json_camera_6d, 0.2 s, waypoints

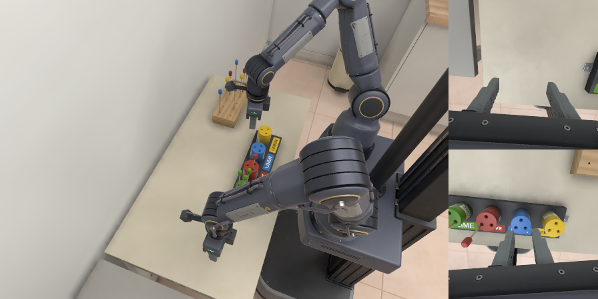R 99 -95 1067, -1 59 81, 16 -80 58, 25. L -16 272 889, -2 59 80, 35 -75 56, 70. Base. Camera 1023, 2 -60 -80
{"right": {"position": [0.099, -0.095, 1.067], "rotation": [-0.986, -0.140, 0.086, 0.164, -0.797, 0.581], "gripper": 0.025}, "left": {"position": [-0.016, 0.272, 0.889], "rotation": [-0.937, -0.291, 0.192, 0.349, -0.750, 0.563], "gripper": 0.070}, "base": [0.000, 0.000, 0.000]}

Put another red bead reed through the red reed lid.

{"right": {"position": [0.097, -0.140, 1.100], "rotation": [-0.980, -0.166, 0.107, 0.198, -0.792, 0.577], "gripper": 0.025}, "left": {"position": [-0.016, 0.273, 0.889], "rotation": [-0.937, -0.291, 0.192, 0.349, -0.750, 0.562], "gripper": 0.070}, "base": [0.000, 0.000, 0.000]}
